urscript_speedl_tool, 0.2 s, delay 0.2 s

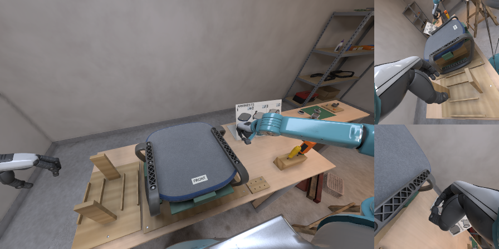R 287 482 437, 19 98 7, -28 -1 96, 0, tips 18 35 106, 19 55 108, 7 44 68. L -474 402 190, 0 100 0, -76 0 -65, 50, tips 15 -14 124, 21 -79 125, 4 -79 125. Base. Head -17 41. Camera 788, 0 66 75, 100 0 0

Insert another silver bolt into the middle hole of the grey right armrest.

speedl(in_tool([0.123, 0.069, 0.062, 0.03, 0.38, -0.18]), a=5) # right
rq_move(255) # right
set_thumb([0.000, 0.000, 0.000]) # right
set_index([0.000, 0.000, 0.000]) # right
set_middle([0.000, 0.000, 0.000]) # right
speedl(in_tool([0.000, 0.000, 0.000, 0.00, 0.00, 0.00]), a=5) # left
rq_move(122) # left
set_thumb([0.000, 0.000, 0.000]) # left
set_index([0.000, 0.000, 0.000]) # left
set_middle([0.000, 0.000, 0.000]) # left
set_base([0.000, 0.000, 0.00])
set_head([0.00, 0.00])
